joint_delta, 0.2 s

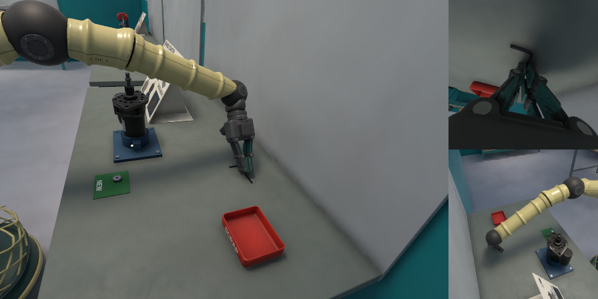R joints 108 14 13 43 -55 -74 -73, 1000 -496 28, -7 -58 -81, 99 -11 -1, 5. Torso joints 480. Base. Camera 608 -959 464, 47 70 -53, 86 -50 9

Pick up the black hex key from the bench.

R501519550509451483512495 B500500500
